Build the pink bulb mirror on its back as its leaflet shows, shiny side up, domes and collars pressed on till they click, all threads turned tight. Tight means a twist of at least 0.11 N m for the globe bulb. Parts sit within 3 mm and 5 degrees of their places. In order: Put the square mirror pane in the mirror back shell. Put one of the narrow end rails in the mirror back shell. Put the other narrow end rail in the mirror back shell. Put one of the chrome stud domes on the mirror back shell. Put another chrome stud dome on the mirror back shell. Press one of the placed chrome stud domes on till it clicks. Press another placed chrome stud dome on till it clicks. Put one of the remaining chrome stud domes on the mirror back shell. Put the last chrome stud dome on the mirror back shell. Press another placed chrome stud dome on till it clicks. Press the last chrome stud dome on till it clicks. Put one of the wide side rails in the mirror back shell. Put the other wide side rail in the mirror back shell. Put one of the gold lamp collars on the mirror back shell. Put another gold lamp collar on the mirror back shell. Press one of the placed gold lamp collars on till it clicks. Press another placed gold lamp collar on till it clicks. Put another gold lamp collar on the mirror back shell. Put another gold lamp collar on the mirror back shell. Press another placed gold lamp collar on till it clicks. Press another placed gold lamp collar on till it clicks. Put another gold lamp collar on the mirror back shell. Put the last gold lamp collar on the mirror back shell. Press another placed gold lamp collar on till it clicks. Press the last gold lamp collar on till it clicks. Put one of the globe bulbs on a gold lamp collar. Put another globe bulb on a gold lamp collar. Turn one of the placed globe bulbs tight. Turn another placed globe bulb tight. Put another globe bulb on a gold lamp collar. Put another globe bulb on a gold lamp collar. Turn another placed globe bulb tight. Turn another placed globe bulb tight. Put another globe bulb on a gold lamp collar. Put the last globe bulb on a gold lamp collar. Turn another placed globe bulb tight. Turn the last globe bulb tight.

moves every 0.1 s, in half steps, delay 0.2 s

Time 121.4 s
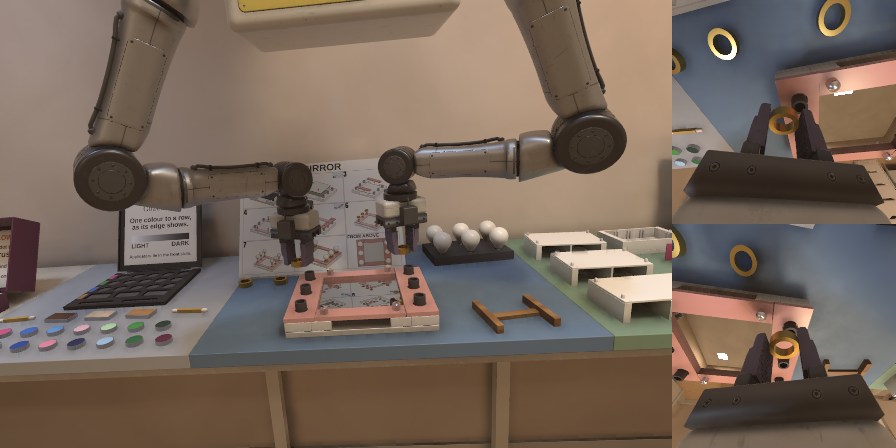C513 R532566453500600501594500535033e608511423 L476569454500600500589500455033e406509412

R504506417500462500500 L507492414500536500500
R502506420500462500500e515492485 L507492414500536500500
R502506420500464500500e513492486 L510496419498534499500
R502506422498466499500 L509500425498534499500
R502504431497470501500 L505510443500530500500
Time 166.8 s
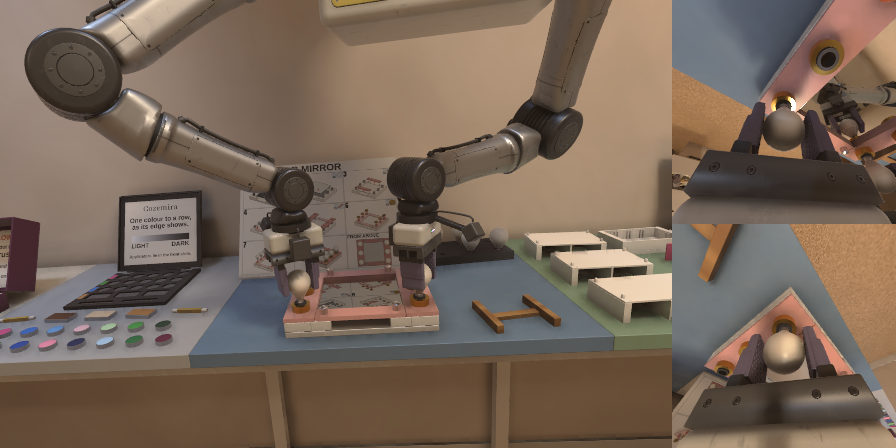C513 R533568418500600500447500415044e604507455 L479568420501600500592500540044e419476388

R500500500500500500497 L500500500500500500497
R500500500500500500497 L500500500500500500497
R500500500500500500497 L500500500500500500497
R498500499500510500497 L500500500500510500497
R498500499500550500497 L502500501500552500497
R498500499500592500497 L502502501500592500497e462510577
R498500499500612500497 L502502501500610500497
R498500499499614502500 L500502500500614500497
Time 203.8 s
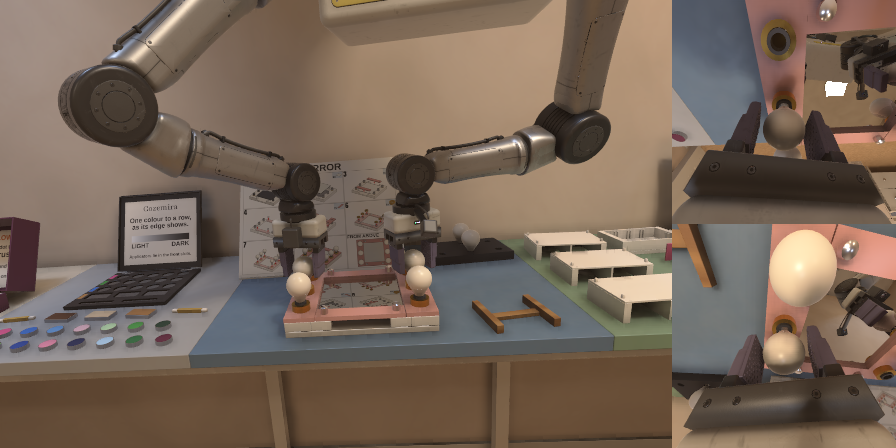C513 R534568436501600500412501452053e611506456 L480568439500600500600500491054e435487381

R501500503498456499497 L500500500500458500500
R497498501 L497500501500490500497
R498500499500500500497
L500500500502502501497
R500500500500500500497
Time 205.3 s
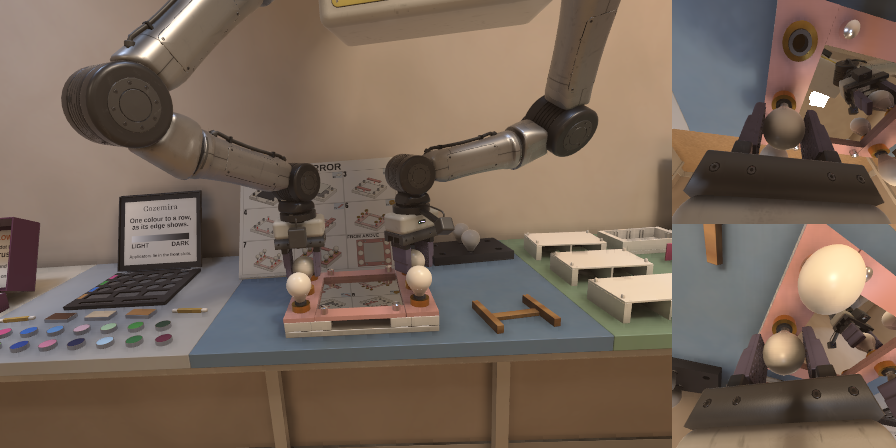C513 R534568436501600500407500463044e613508452 L480568439500600500597500477044e429486386

R500500500500614500497 L500500500500612500500
R500500500500614500497 L500500500500614500500
R500500500500612500497 L500500500500614500497
R502500501502612501497 L500500500500612500497
R502500501502614501497 L500500500502612501497
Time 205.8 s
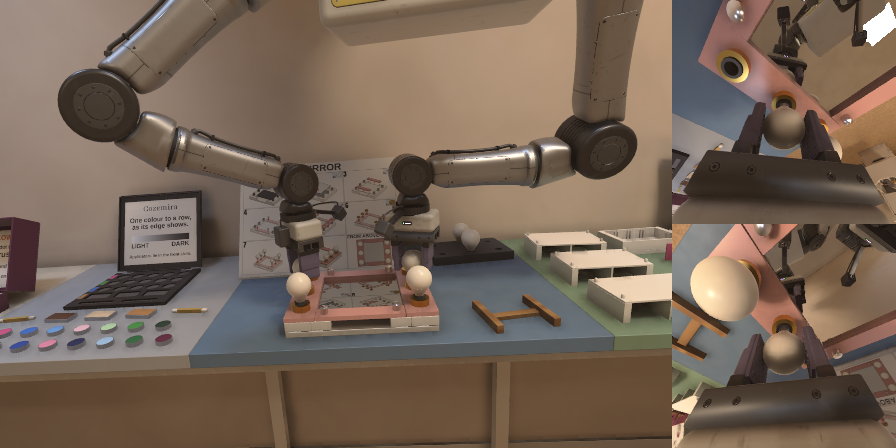C513 R534569436500600500422500562043e615516429 L480568439500600500529500404044e413483411

R502500501500614500500 L500500500502612501497
R502500501500612500500 L499500502499614502500
R503500499500612500497 L499500502500612500500
R503500499500612500497 L500500500500612500500
R503500499500614500500 L502500501502614501500
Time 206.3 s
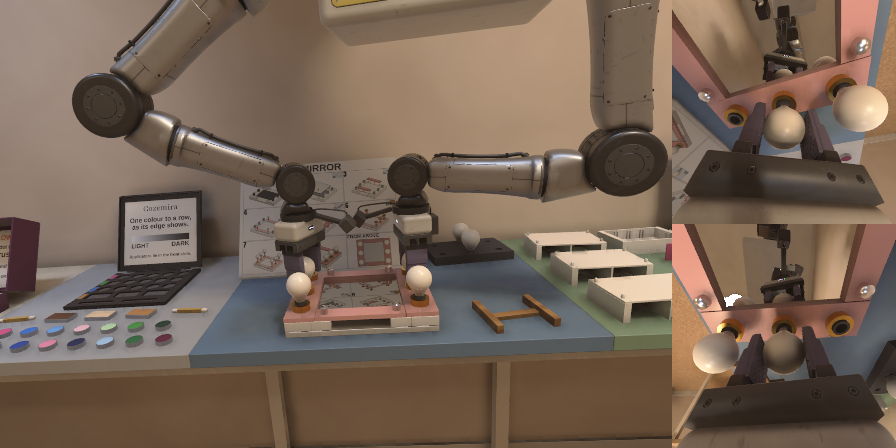C513 R534569436500600500514500599043e609520406 L480569439500600500432500426044e409482430

R503500499500614500497 L502500501502614501500
R503500499500614500497 L502500501500612500500
R501502498500612500497 L502500501500612500500
R501502498500612500500 L502500501500614500500
R501502498500612500497 L502500501500614500497
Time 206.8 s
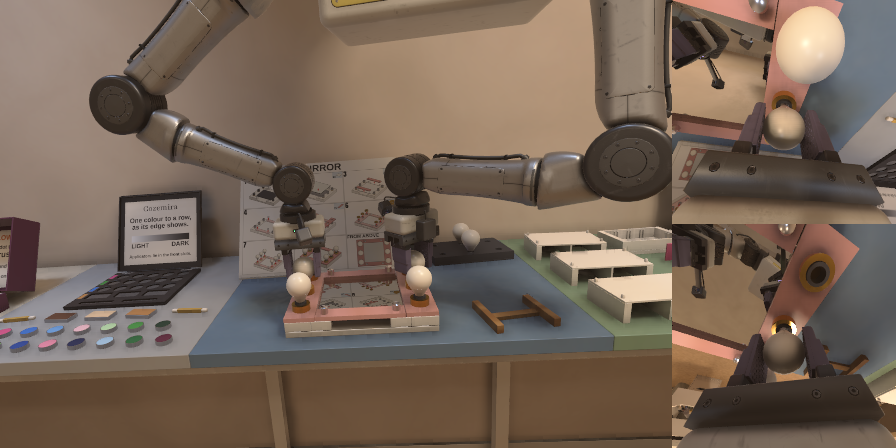C513 R534569436500600500593500538043e596517384 L480569439500600500402500521044e409481443

R501502498500614500497 L502500501500614500497
R501500498500614500500e428466444 L502500501502612501500e508500532
R501502498500612500500 L502500501502612501500
R501502498500588500510 L502500501500588500510
R501502498500544500500 L502500501500546500500
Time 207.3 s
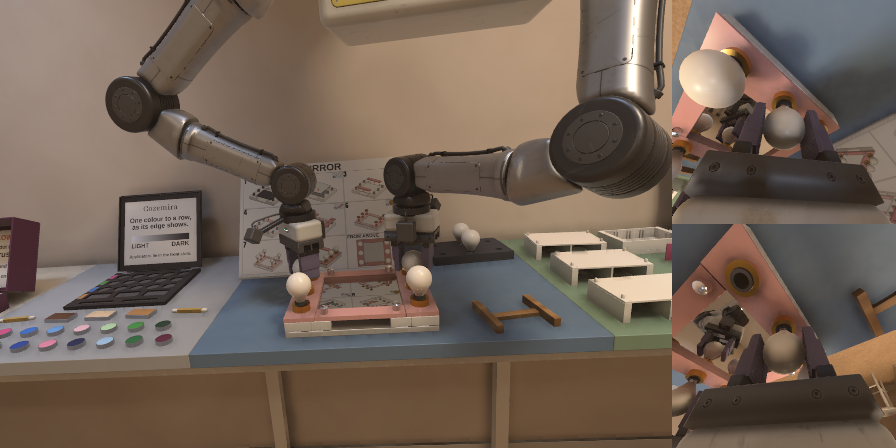C513 R534569436500600500579500439043e577509369 L480569439500600500469500595044e411481453

hold
hold
hold
hold
R497498501502476501500 L503500499500474500500
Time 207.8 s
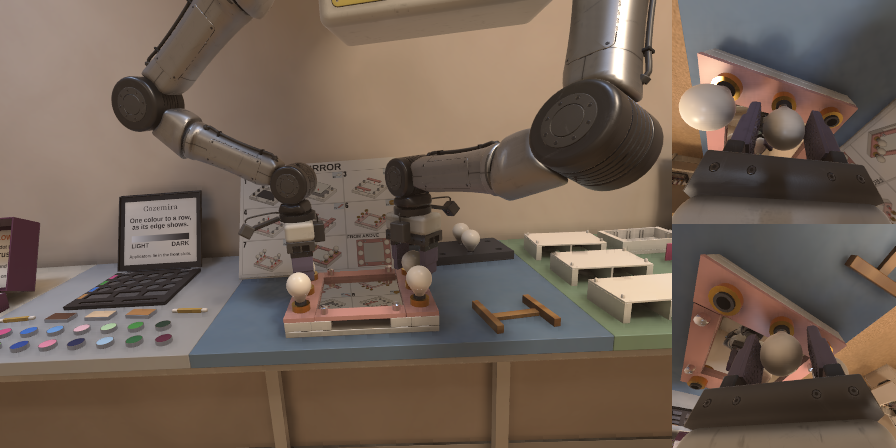C513 R534569436501600500566499425053e573507367 L480569439500600500488500599054e411481455

R497498501500432500500 L502500501500430500500
R502500501500398500500e575538544 L502500501500398500500
R502500501500386500500 L502500501500388500500
R500500500500386500500 L501500498500388500500
R497500501497388501500 L498500499500386500500
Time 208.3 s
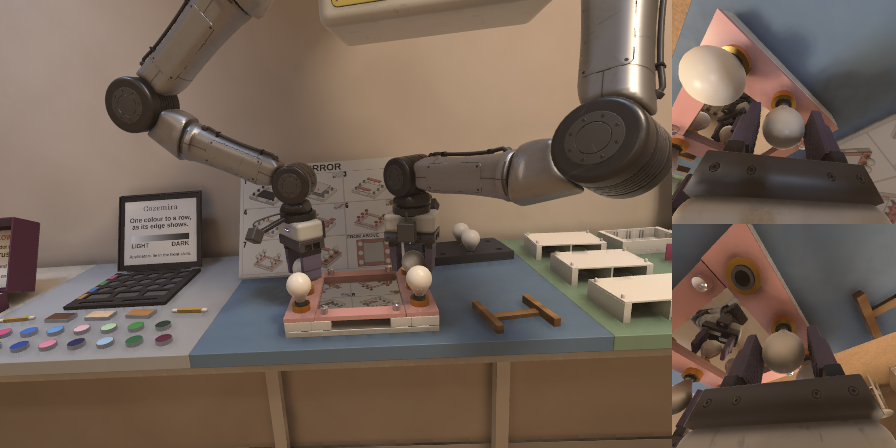C513 R534569436501600501598499480053e586513374 L480569439500600500431500573054e410481449

R500500500498388499500e566524573 L500500500500386500500
R502500501500388500500 L500500500500386500500
R502500501500388500500 L500502500500388500500
R497500501497386501500 L500502500502388501500e500504445
R499500502498386499500 L500500500502386501500
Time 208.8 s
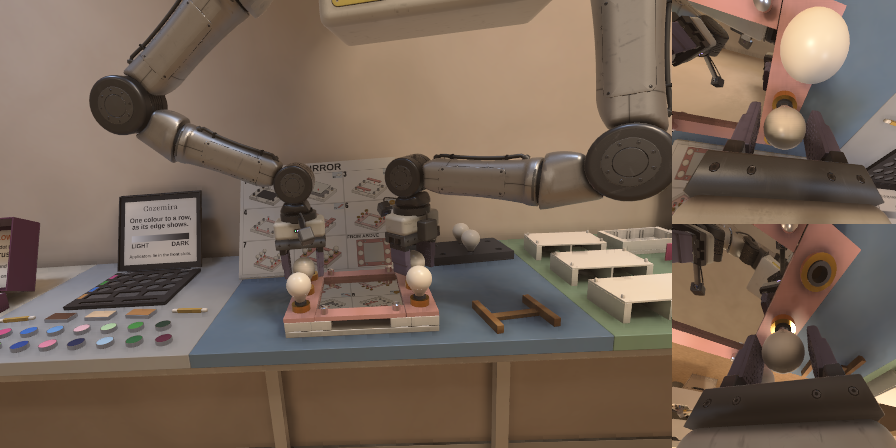C513 R534569436501600501567499574053e603519393 L480569439500600500403500477054e409482438

R500500500498388499500 L500500500500386500500
R501500498498388499500 L500500500500388500500
R500500500499388502500 L500500500500388500500
R500500500499388502500 L500500500500386500500
R500500500498388499500 L500500500500386500500
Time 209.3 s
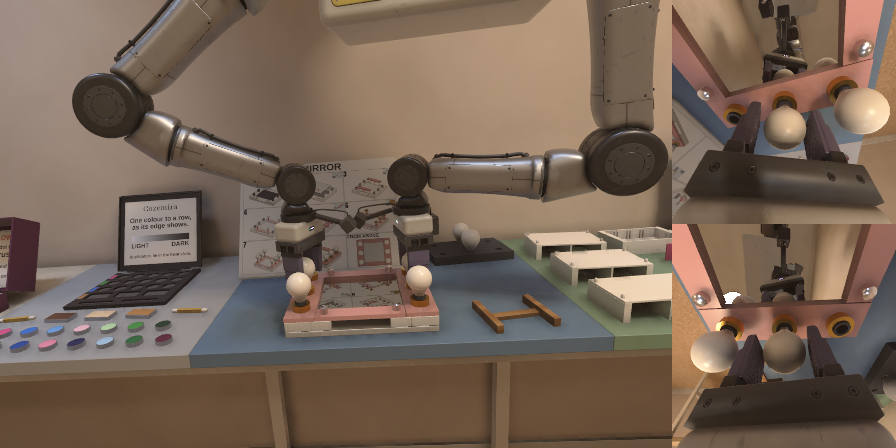C513 R534569436500600500470500595053e612519415 L480569439500600500470500404054e411483423

R497500501500386500500 L500500500500388500500e526508417
R497500501500386500500 L500500500502388501500
R500500500498388499500 L500500500502388501500
R500498500498388499500 L500500500500388500500
R500500500498388499497 L500500500500388500497
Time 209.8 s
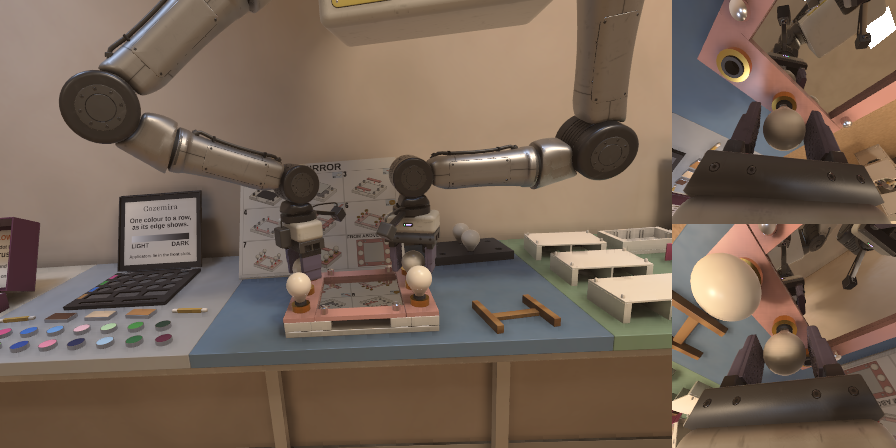C513 R534569436500600500402500522053e615514438 L480569439500600500568500426054e418485401

R500500500500388500500 L500500500500388500500
R500500500500388500500 L500500500502388501500
R499498502498386499500 L500500500502388501497
R500498500498412499497 L501500498500412500500
R500500500498456499497 L500500500500456500497
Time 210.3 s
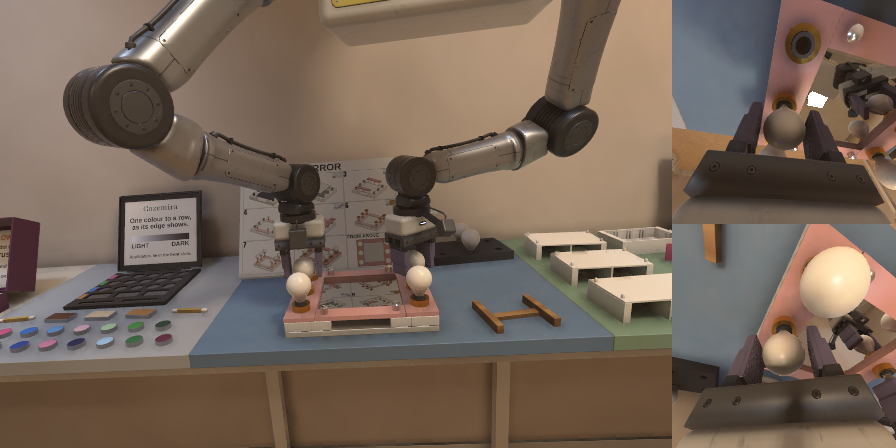C513 R534569436501600501432501427050e609504460 L480569439500600500598500521048e441487377

hold
R498500499499500502497 L500500500502500501497
hold
R500500500500502500497 L500500500500502500497
hold
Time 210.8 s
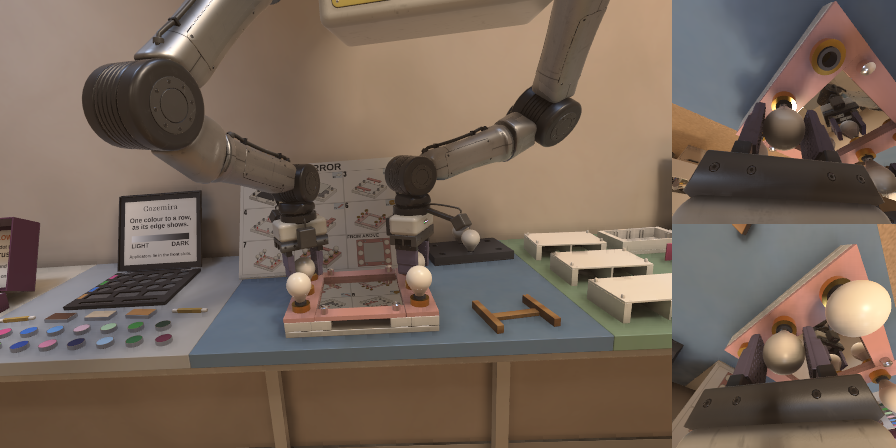C513 R534569436500600500447500415045e608501464 L480569439500600500592500540044e447488373

R500500500500500500497 L500500500500500500497
R500500500500500500497 L500500500500500500497
R500500500500500500497 L500500500500500500497
R500500500500526500497 L500500500500526500497
R498500499500570500497 L500500500500570500497
R498500499500602500497 L500500500500602500497
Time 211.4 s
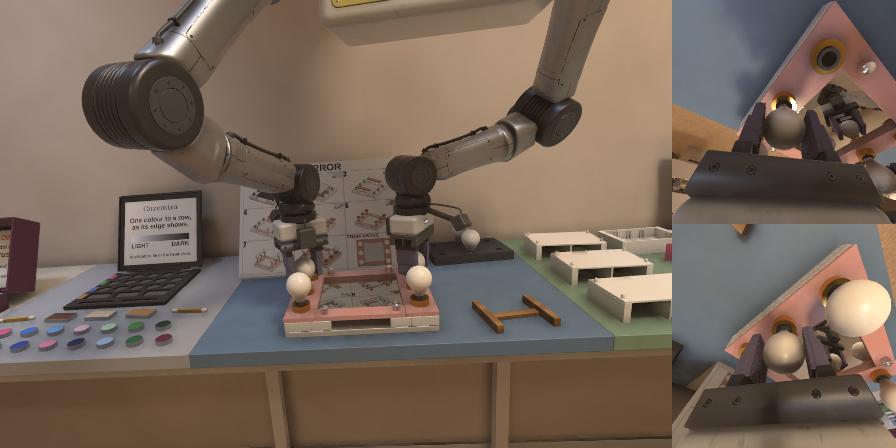C513 R534569436500600500441500419044e608502462 L480569439500600500594500534044e445488374

R500500500502612501497 L500500500500612500497
R500500500502614501497 L500500500500612500497
R500500500500614500500 L500500500500612500497
R500500500500612500497 L500500500499612502497
R500500500500612500497 L500500500499612502500
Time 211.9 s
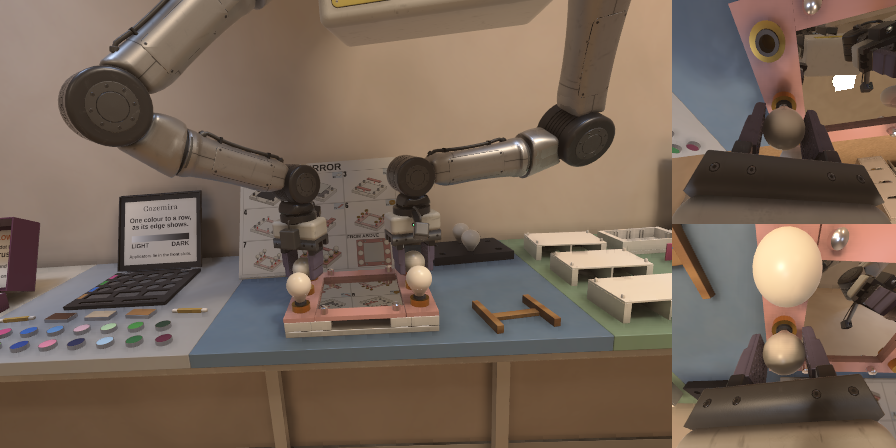C513 R534569436501600500400501505044e614512443 L480569439500600500580500440044e421485396

R502500501500614500497 L500500500500614500500
R502500501502614501497 L500500500500614500500
R502500501502612501497 L500500500500612500500
R502500501500612500500 L500500500502612501500
R502500501500612500500 L499500502502612501497
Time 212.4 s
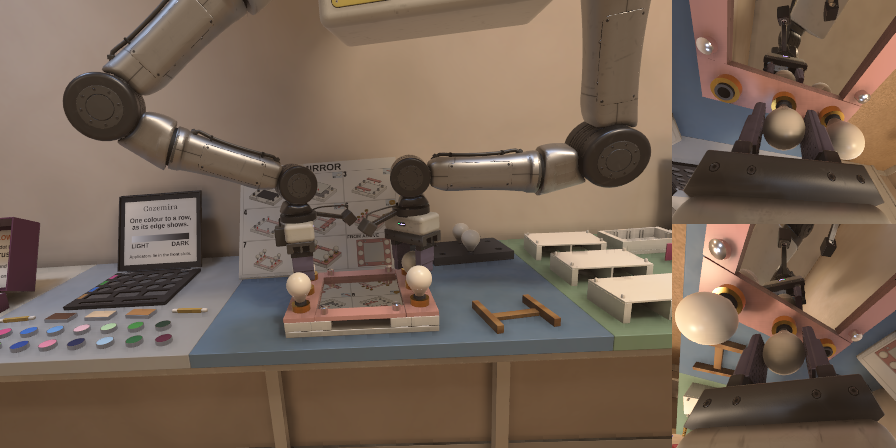C513 R534569436500600500454500589044e613519420 L480569439500600500488500401044e411483420

R503500499500614500497 L499500502500612500500
R503500499500614500497 L500500500500612500500
R503500499500612500500 L502500501502614501500
R503500499500612500500 L501500503502614501500
R503500499500614500497 L502500501500612500500
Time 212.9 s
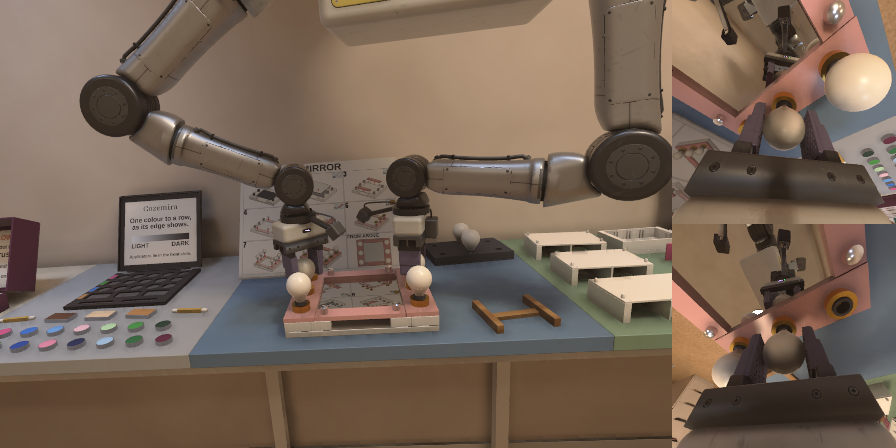C513 R534569436500600500553500585044e605520397 L480569439500600500408500460044e409482436

R501500498500614500497 L502500501499612502500
R501500498500612500500 L502500501499614502500
R501500498500612500497 L502500501500614500500
R501500498500612500497 L502500501500612500500
R501500498500614500497e429466447 L502500501502612501497
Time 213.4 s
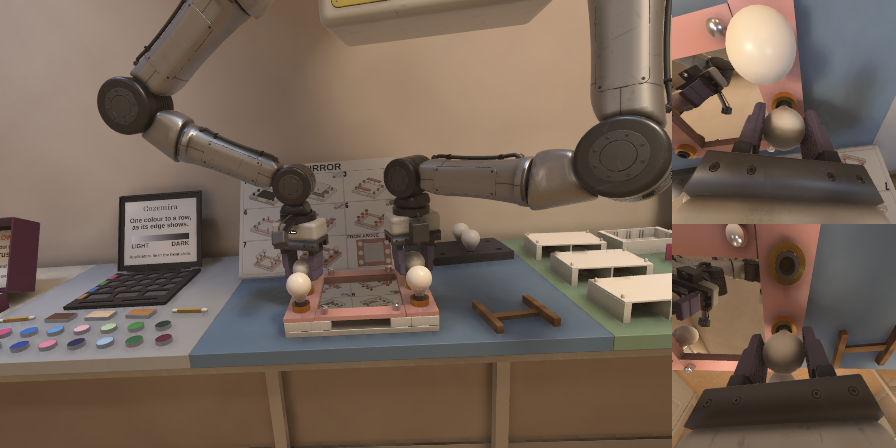C513 R534569436500600500600500497044e589515377 L480569439500600500419500559044e410481448

R501500498500614500500 L502500501502614501497
R501500498500588500510 L502500501500588500510
R501500498500542500500 L502500501500544500500
hold
R501500498500500500500
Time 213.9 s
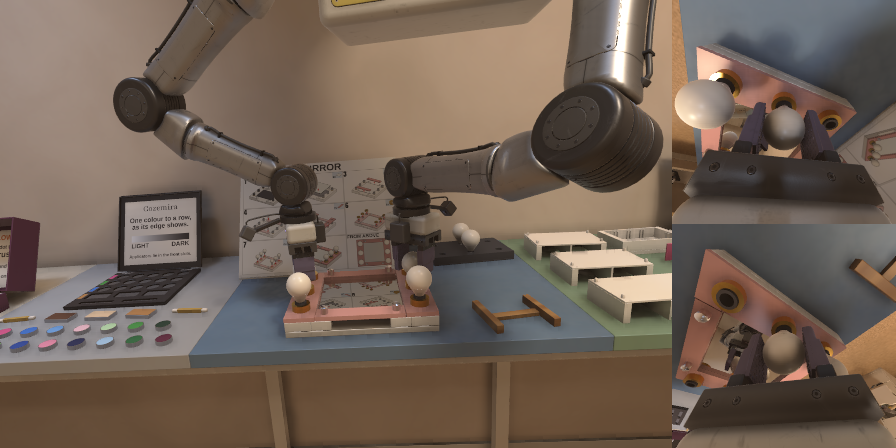C513 R534569436501600500566500425044e573507367 L480569439500600500488500599044e412481456

hold
hold
R496498505502474501500 L502500501500474500500
R497498503500430500500 L502500501500430500500
R500500500500398500500e575538544 L501500498500400500500
